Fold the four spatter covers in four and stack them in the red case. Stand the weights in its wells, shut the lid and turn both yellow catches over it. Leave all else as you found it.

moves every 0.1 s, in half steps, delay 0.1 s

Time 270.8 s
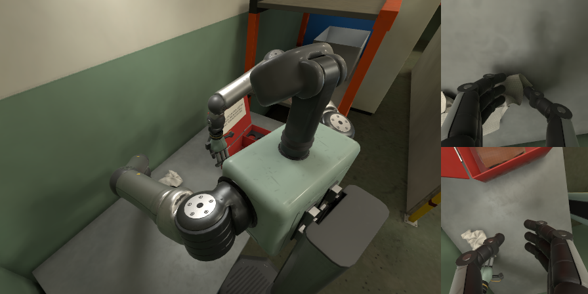C543 R492681422500600500563500422034t500473645i523525647m500525646r477525646e552577451 L404747405501600501418502443030t500525645i523477646m500477646r477477647e424629347

L506502493
hold
hold
hold
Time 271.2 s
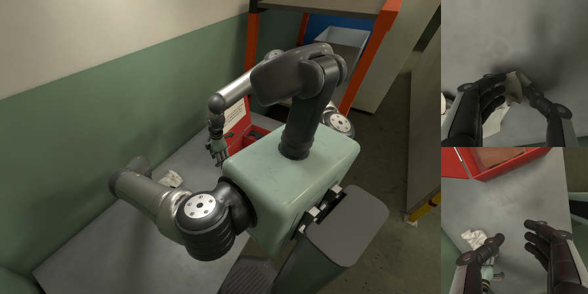C543 R492681422500600500563500422034t500473645i523525647m500525646r477525646e552577451 L404747404501600501418501443030t500525645i523477646m500477646r477477647e423629347

L502498499
L502502499
L503504497
L503504497
L503504497
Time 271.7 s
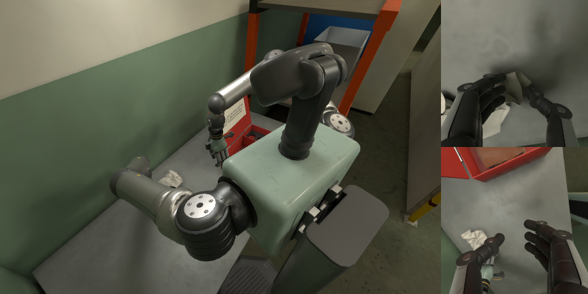C543 R492681422500600500563500422034t500473645i523525647m500525646r477525646e552577451 L404748404501600501418501443030t500525645i523477646m500477646r477477646e424630347

hold
hold
L501504497m500499501
hold
Lr500499501
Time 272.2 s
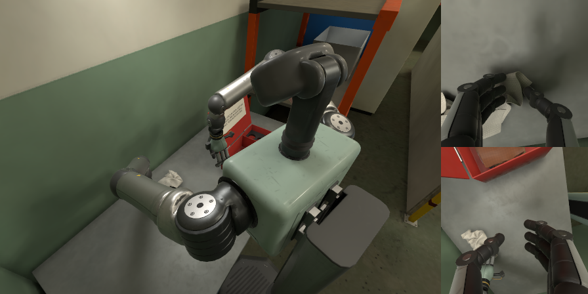C543 R492681422500600500563500422034t500473645i523525647m500525646r477525646e552577451 L404748405501600502418502443029t500525645i523477646m500478646r477478646e424630347

L502504495
Lr500498501
Lm500498500
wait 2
Lt500497500i500503500m500503500r500502501
Lt500496500i500504500m500504500r500503501
Li500504500m500504500
Lt500496500i500504500m500504500r500504500
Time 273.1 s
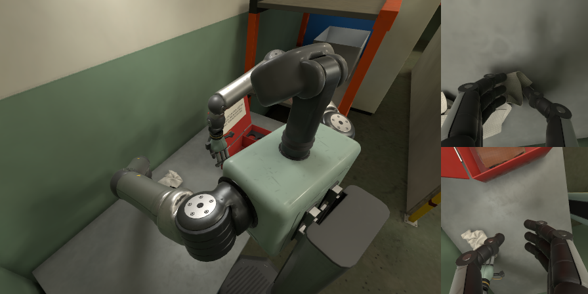C543 R492681422500600500563500422034t500473645i523525647m500525646r477525646e552577451 L405748405501600502418502443025t500522645i523480646m500480646r477479646e424630347

Lt500496500i500504500m500504500r500504500
Lt500496500i500504500m500504500
Lt500496500i500504500m500504500r500503501
Lt500496500i500504500m500504500r500503501
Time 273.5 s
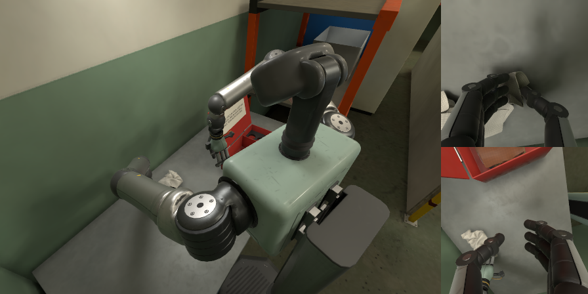C543 R492681422500600500563500422034t500473645i523525647m500525646r477525646e552577451 L405748405501600502418502443017t500518645i523484646m500484646r477483646e424630347

Lt500496500i500505500m500504500r500503501
Lt500496500m500504500r500503501
Lt500496500i500505500m500504500r500503501
Lt500496500i500505500m500504500r500503501
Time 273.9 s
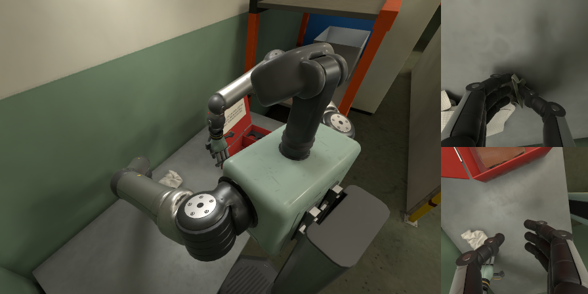C543 R492681422500600500563500422034t500473645i523525647m500525646r477525646e552577451 L405748405501600502418502443009t500515645i523489646m500488646r477487646e424630347

Lt500495500m500504500r500504500
Lt500495500i500505500m500504500
Lt500495500i500505500m500504500r500504500
Lt500494500i500505500m500505500r500499500
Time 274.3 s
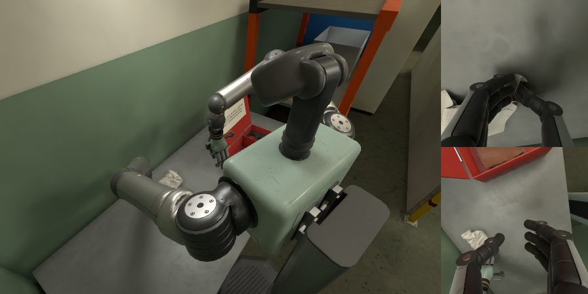C543 R492681422500600500563500422034t500473645i523525647m500525646r477525646e552577451 L405748405501600502418502443002t500512645i523493647m500492646r477489646e424630347

Lt500499499i500506499m500505500
Lm500506500
Lt500493497i500503498m500504498r500502499
L502504495t500482492i500507497m500508496r500507498
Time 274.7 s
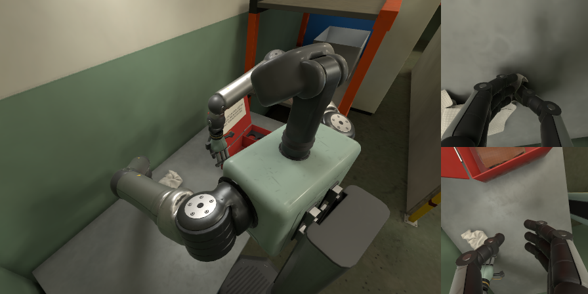C543 R492681422500600500563500422034t500473645i523525647m500525646r477525646e552577451 L405748405501600502418502443001t500513646i523497647m500494647r477488646e424630347

Lt500472485i500511494m500512493r500512495
Lt500471483i500512494m500515493r500514495
Lr500510496
L504504494t500474484
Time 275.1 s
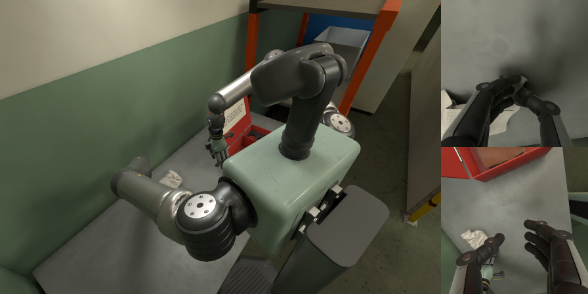C543 R492681422500600500563500422034t500473645i523525647m500525646r477525646e552577451 L404748405501600501418501443000t500508645i523504643m500492647r477498643e424630347

hold
hold
Lt500480488m500521491
Lt500482489
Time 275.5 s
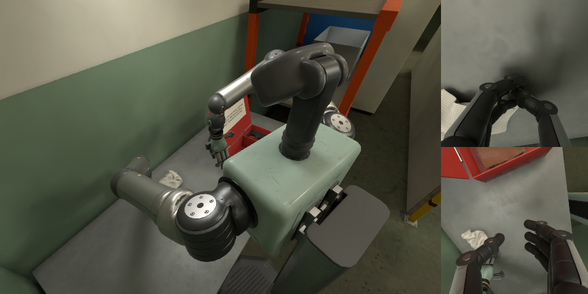C543 R492681422500600500563500422034t500473645i523525647m500525646r477525646e552577451 L404748405501600502418501443000t500501641i523510640m500487648r477500642e424630347

hold
L505504496
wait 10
L502500495
L502494495
L503488497
